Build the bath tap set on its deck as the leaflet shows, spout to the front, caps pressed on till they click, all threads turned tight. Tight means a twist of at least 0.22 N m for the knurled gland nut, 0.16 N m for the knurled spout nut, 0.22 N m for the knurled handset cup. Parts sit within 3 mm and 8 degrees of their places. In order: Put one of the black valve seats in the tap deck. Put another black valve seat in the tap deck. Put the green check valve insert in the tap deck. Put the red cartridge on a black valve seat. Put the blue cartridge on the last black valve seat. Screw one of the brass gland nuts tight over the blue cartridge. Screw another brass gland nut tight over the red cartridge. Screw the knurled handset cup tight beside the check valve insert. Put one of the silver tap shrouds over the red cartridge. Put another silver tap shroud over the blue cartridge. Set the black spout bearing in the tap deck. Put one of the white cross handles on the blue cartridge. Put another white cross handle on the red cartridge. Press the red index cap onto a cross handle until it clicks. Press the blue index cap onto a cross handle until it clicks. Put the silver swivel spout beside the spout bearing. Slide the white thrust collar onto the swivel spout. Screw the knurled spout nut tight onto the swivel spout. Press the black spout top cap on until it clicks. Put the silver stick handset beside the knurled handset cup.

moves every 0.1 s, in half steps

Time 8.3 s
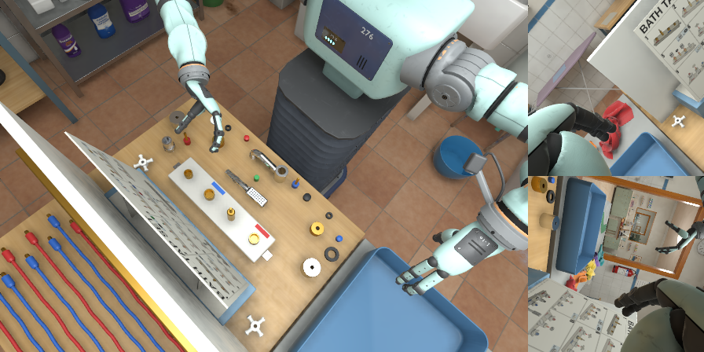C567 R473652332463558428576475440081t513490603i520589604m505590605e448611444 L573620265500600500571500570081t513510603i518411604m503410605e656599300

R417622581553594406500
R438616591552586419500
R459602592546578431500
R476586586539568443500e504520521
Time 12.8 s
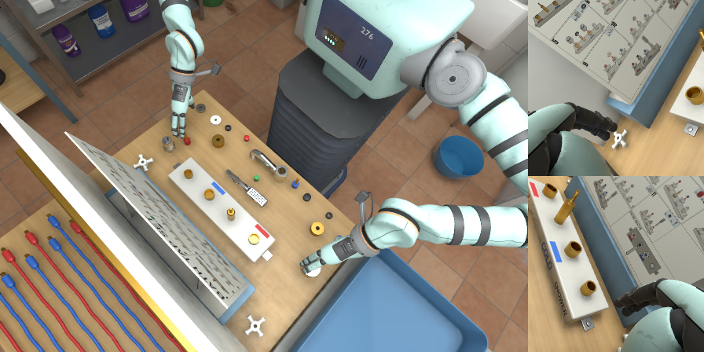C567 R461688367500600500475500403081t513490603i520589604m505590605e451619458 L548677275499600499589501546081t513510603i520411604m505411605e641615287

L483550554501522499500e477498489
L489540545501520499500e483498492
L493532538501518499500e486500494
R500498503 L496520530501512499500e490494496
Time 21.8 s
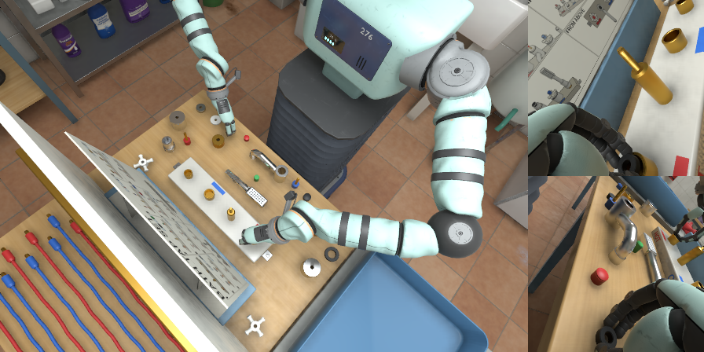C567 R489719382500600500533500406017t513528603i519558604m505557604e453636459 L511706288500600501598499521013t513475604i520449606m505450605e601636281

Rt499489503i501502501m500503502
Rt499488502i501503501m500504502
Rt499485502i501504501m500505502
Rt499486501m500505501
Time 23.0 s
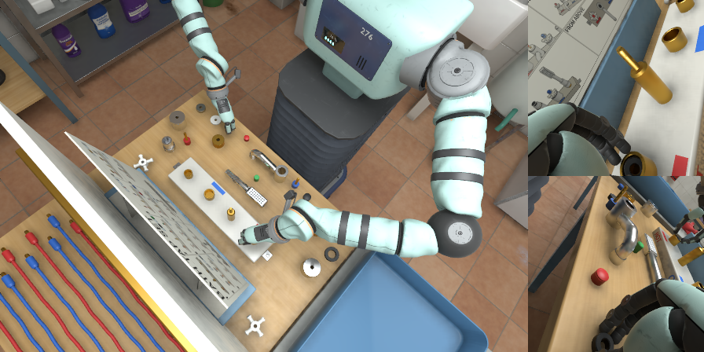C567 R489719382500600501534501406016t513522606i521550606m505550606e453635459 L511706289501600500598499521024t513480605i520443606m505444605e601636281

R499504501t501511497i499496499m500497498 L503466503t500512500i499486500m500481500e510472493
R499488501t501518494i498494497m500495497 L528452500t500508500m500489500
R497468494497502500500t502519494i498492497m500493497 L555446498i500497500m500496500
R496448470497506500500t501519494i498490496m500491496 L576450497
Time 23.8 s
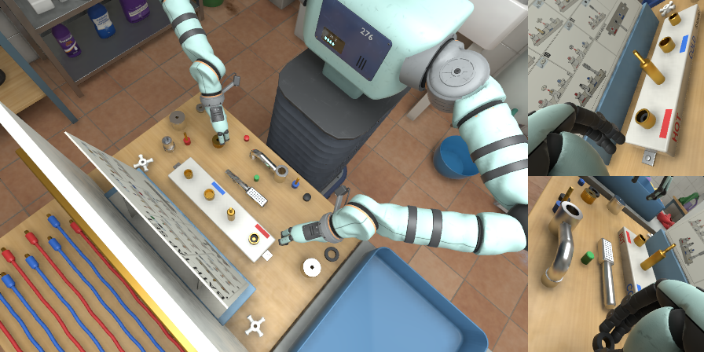C567 R485704362500600501521501402013t512524604i520550605m506551605e449630447 L539689286500600500598500521046t513490605i520432606m505432605e627618281

R483472404500520500500 L592474498
R484478402497522500500 L581478498
R484482402497522500500 L568482500
R483488401499522501500t503518495 L548488500
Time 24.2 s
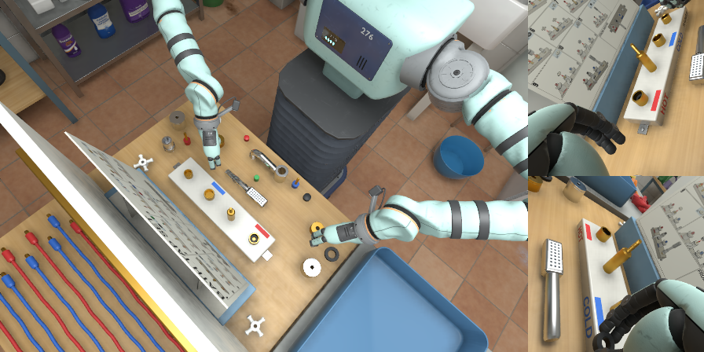C567 R482699340501600501505501400013t512524604i520550605m506551605e450632430 L556684285500600500598500521045t513490605i520432606m505432605e642608288

R483494401499520501500 L530492501
R484504414499514501500 L514496503
R487514431499510501500
R491520458499508501500
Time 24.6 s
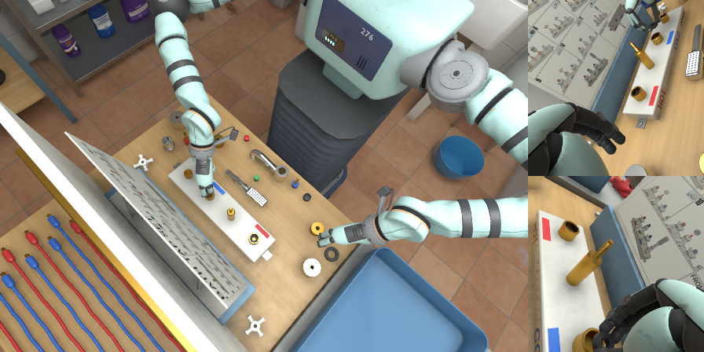C567 R479701321501600501495501400013t513524605i520550605m506551605e454635413 L559684285501600500598499521045t513490605i520432606m505432605e646605290

R496522482
R499514499
R499504504
hold
hold
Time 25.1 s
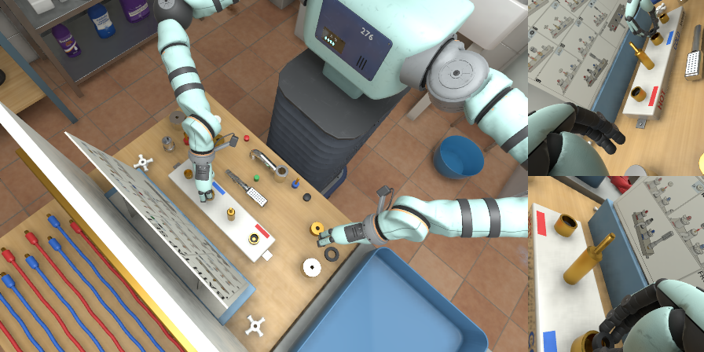C567 R478704320500600500494500400013t513524605i520550605m506551605e456638411 L559684285501600500598499521045t513490605i520432606m505432605e646605290

R500506500
R501514499499500501500
R500514500
R499510501499500501500
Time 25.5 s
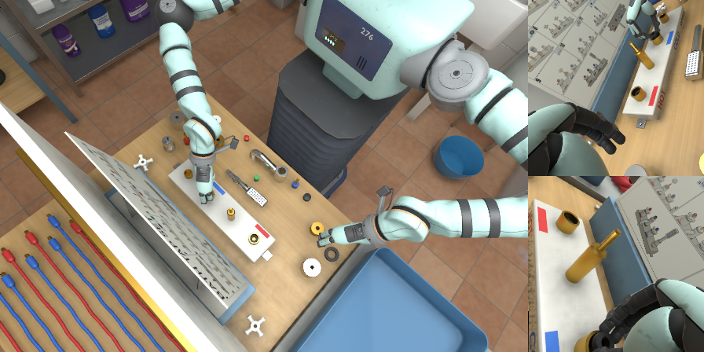C567 R478706319500600500494500400013t513524605i520550605m506551605e457640411 L559684285501600500598499521045t513490605i520432606m505432605e646605290

hold
hold
hold
Rt502514496i499494498m499493497 L486504517t500497500i500503500m500503500
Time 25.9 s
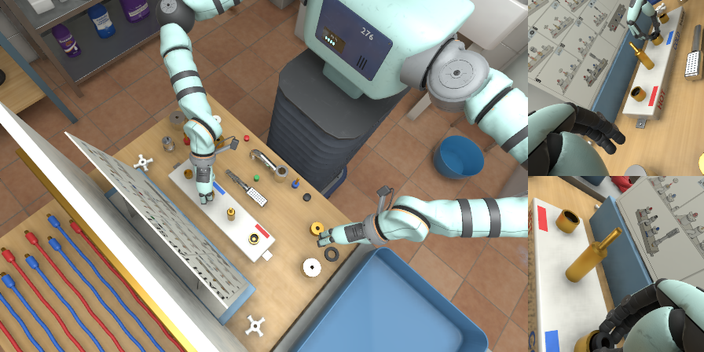C567 R478706319499600499494499400013t513524605i520549605m506550605e457640411 L559684285501600500598499521045t513490605i520432606m505432605e646605290

R500502503500498500500t501505499i500498499m500498499 L470510535500504500500t500495500i500505500m500505500
Rt500499500i500501500m500501500 L452518557500514500500
Rt500499500i500501500m500502500 L437524572500524500500m500502500
R500500503500502500500t500498500i500502500m500503500 L431526578500532500500t500491499i499505499m500504499e432552469
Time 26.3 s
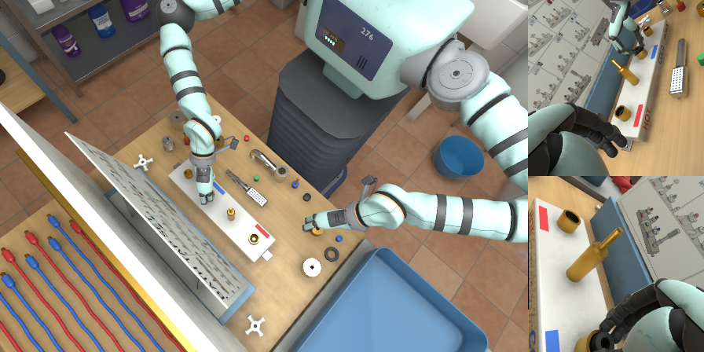C567 R478706319499600499495499400016t513522605i520551605m506551605e457640410 L549688296501600500599499511037t513486605i520436606m505436605e637614285

R499498504t500498500i500503500m500503500 L432526579499536501500t500499500i500501500m500501500e428546473
R499482504t500495500i500507500m500507500 L437526575499538501500
R497466508t500490499i500512500m500511500 L439526572501538501500
R485458535500502500500t500488499i500514500m500514500e482464521 L441526571501538501500i500499500m500499500
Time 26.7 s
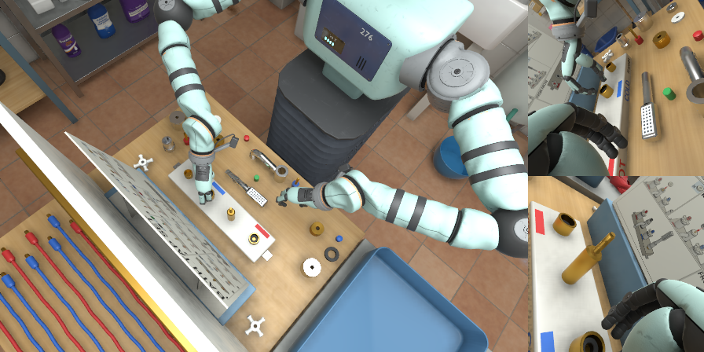C567 R478703320499600499494499400027t513518605i521557605m506558605e456638411 L534694312500600500598500482033t513484605i520438606m505438605e619624280

R472458565500506500500t500492499 L439528572500538500500
R464468585501508499500t500497500 L437532575500538500500
R458482594501510499500 L437536575500536500500
R458490596501512499500 L442538570500530500500
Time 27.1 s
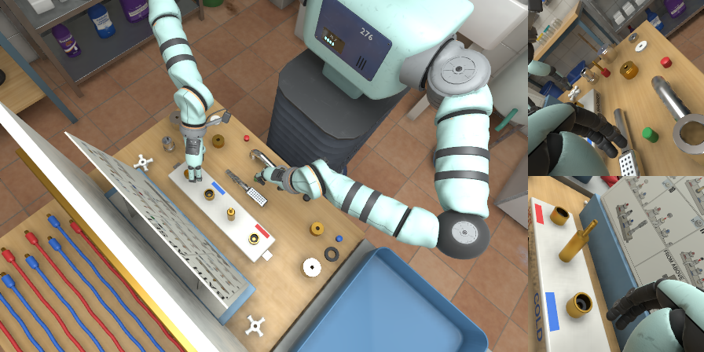C567 R471696336499600499488499401045t513510604i521567605m506568605e450631428 L521702328501600500589499455035t513484605i520437605m505437605e598633280

R459496595501514499500 L451538558500522500500
R459502595501514499500 L468534538501512501500
R459508592501512499500 L483524523500506503500
R465514581501510499500 L494512511
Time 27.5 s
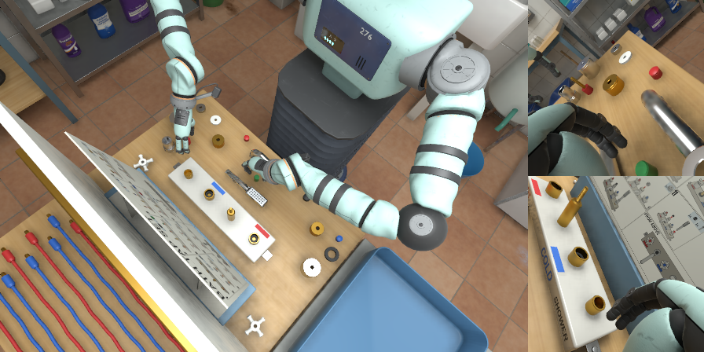C567 R462697357500600500478500402045t513511605i521568605m506568605e449627448 L513710336500600500583500445035t513484605i520437605m505437605e586639284

R471520567500508500500
R480522543
R490522524
hold
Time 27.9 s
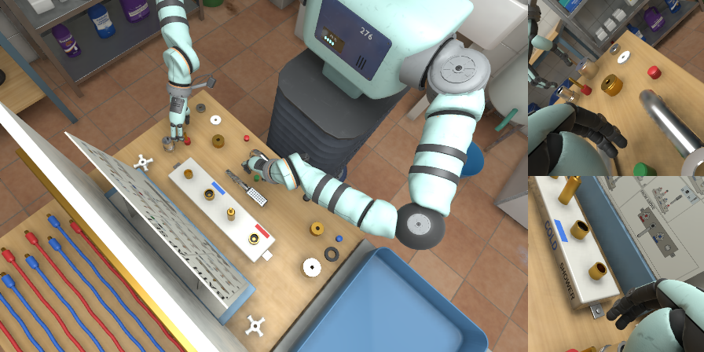C567 R457701366500600500475500403045t513511605i521568605m506568605e451627456 L513710337500600500583500445035t513484605i520437605m505437605e586640285

R499504504 L500500503
hold
hold
R500498503 L501508504t500496500i500503500m500503500
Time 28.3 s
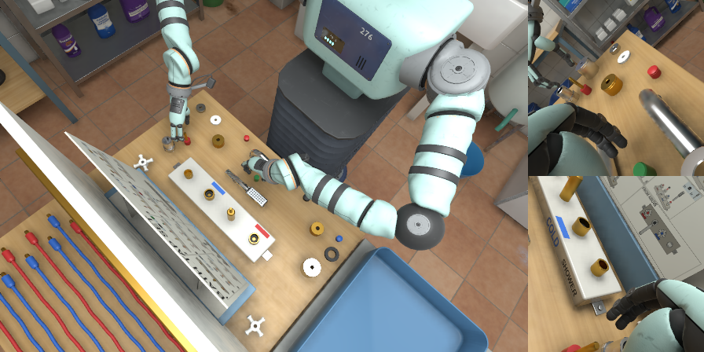C567 R457702367500600500475500403045t513511605i521568605m506568605e451627456 L513710337500600500583500445035t513484605i520437605m505437605e586640285

L501520504t500494500i500506500m500505500
L501524504
L500522503t500495500i500506500m500505500
L500514503t500495500i500506500m500505500
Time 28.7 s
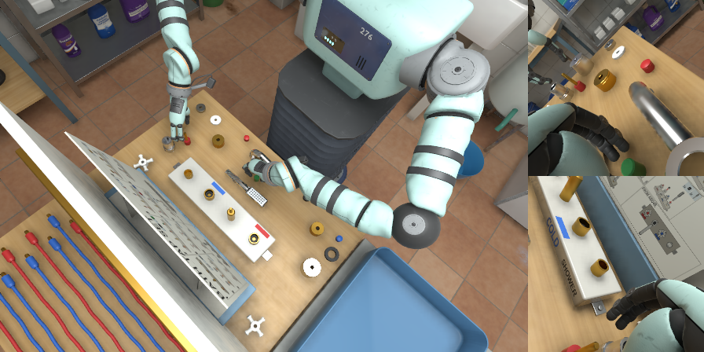C567 R457702367500600500475500403045t513511605i521568605m506568605e451627456 L513715337500600500583500445024t513479605i520443606m505442605e586643286

L500508503t500495500i500506500m500505500
L500504503t500495500i500506500m500505500
Lt500495500i500506500m500505500
Lt500495500i500506500m500505500
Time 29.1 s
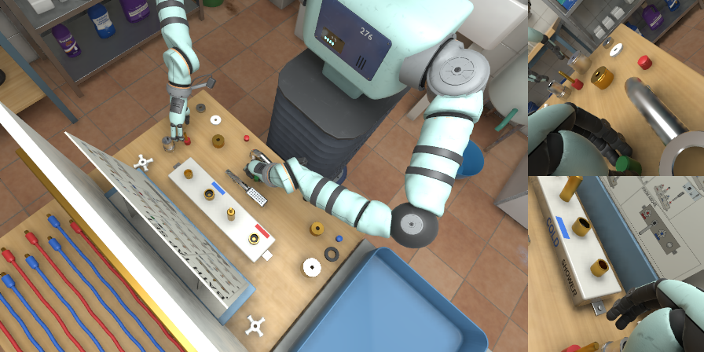C567 R457702367500600500475500403045t513511605i521568605m506568605e451627456 L513717337500600500583500445012t513474605i520449606m505448605e586644286

Lt500499500i500501500m500505500
Lt500495498i499503499m500501499
Lt501488496i498505498m500503498
Lt502483494i498508497m500505497
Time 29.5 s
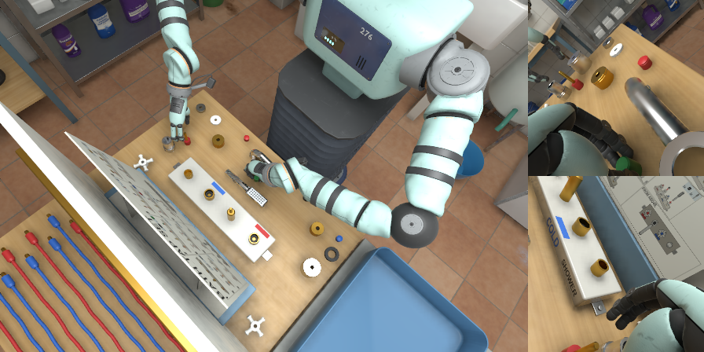C567 R457702367500600500475500403045t513511605i521568605m506568605e451627456 L513717337500600500583500445010t513473605i520451606m505449605e586644286

L500496503t501487496i499507498m500505498
L500482503i499507497
L492464503m499506497
L465452502500494500500
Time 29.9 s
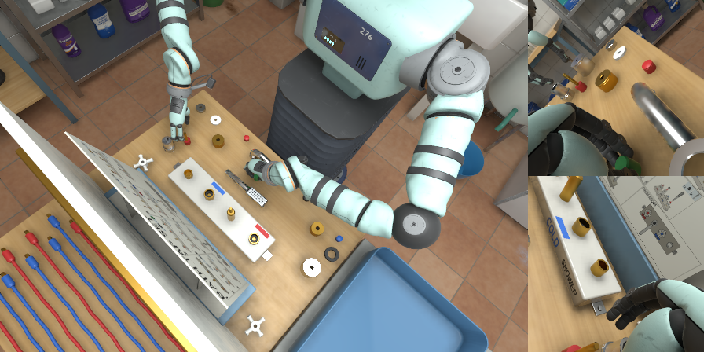C567 R457702367500600500475500403045t513511605i521568605m506568605e451627456 L512713337500600500583500445009t512472604i520451605m505449605e586642285

L435446500500484500500t502487496
L415452500499478499500
L407458500499472499500
L404464500500468500500t502485495i498508498
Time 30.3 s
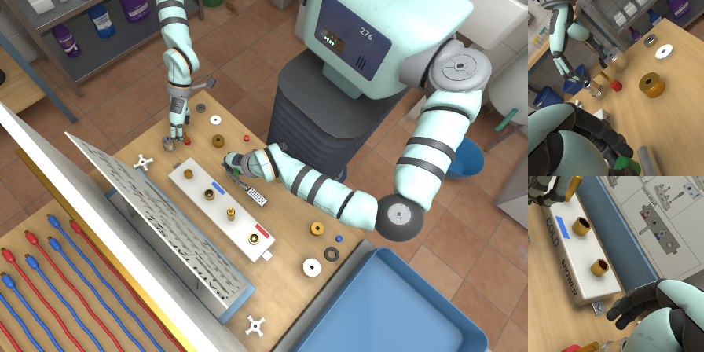C567 R457702367500600500475500403045t513511605i521568605m506568605e451627456 L495703336501600500591499459009t513472604i520451605m505450605e574637289

L402470499499466501500t502484494i498508497m500507497
L400478499499466501500
L401484500499468501500
L412494500497476503500i498509497
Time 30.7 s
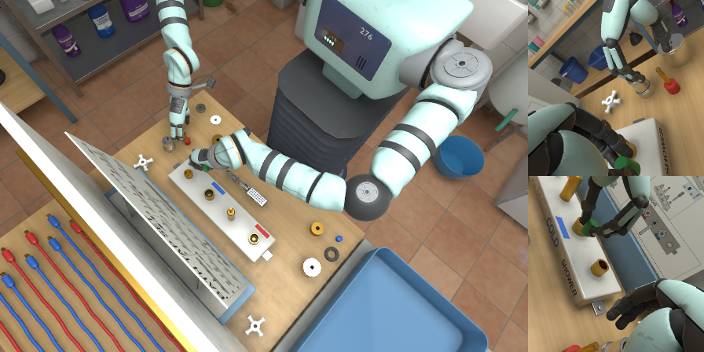C567 R457702367500600500475500403045t513511605i521568605m506568605e451627456 L473698336502600501598499482008t513471604i520451605m505449605e558636299

L426506500497482503500
L455516500500488503500
L480520500
L494514500
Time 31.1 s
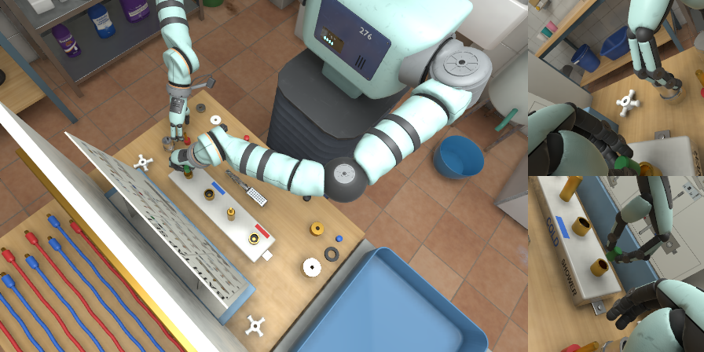C567 R457702367500600500475500403045t513511605i521568605m506568605e451627456 L462701336501600501600499491008t513471604i520451606m505449605e551639307

hold
hold
hold
L500506506496500501500
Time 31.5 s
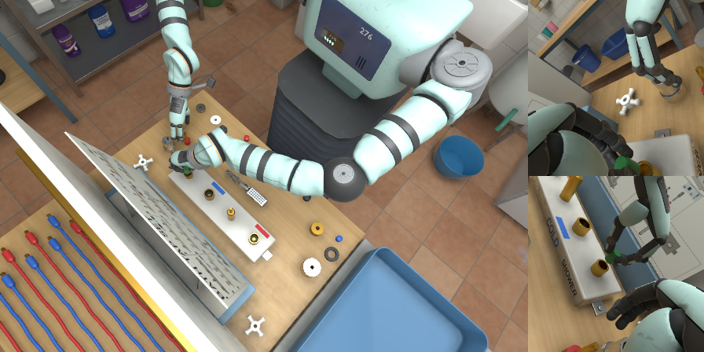C567 R457702367500600500475500403045t513511605i521568605m506568605e451627456 L462701335500600500600500491008t513471604i520451606m505449605e551639307

L501514507493500501500
L501516507493500501500
L501516504
L500512503
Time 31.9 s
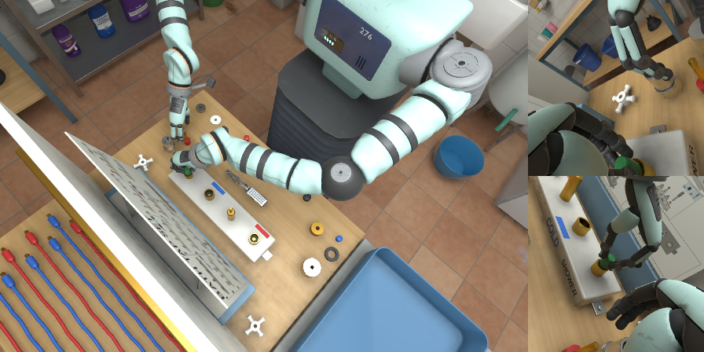C567 R457702367500600500475500403045t513511605i521568605m506568605e451627456 L463705336499600496600501491008t513471604i520451606m505449605e551641309

L500506503
hold
hold
Lt501492498i499505499m500504499
L500502503500498500500t500499500i500500501m500501500
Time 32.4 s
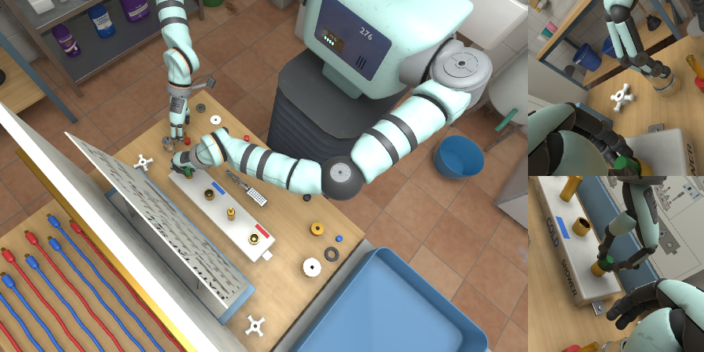C567 R457702367500600500475500403045t513511605i521568605m506568605e451627456 L462705336499600496600501491009t513471604i520451606m505449605e551642309

Lt500501500i500499500m500499500
L501500501500500500500t500501500i500498500m500498500
Lt500502500i500498499m500498500
Lt500503500i500497500m500497500
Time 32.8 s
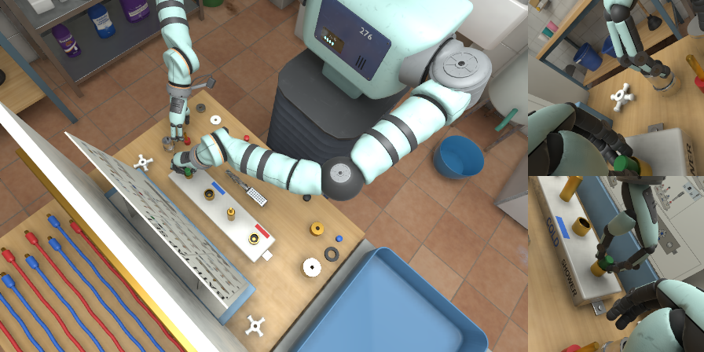C567 R457702367500600500475500403045t513511605i521568605m506568605e451627456 L463706336499600497600501492013t512474605i520449606m505447605e551642309

L500496503t500504499i499496499m500496499
L500494503t500502500m500498500
L499490501501502499500i500496500e500488494
L497488500i501498500
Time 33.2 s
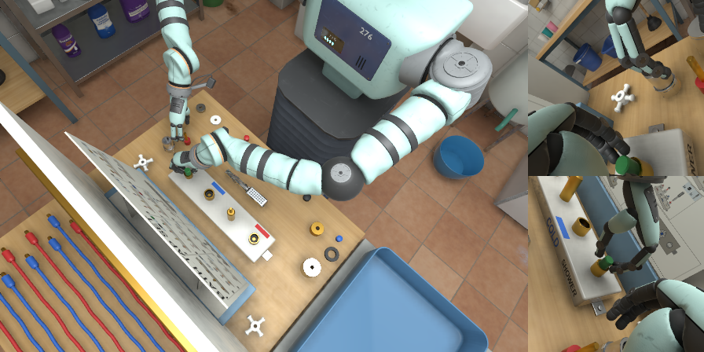C567 R457702367500600500475500403045t513511605i521568605m506568605e451627456 L463705336499600497600500491019t512477604i519445605m505444605e551641308

L497484500504500499500
L497480500
L499486501503500500500
L500494503
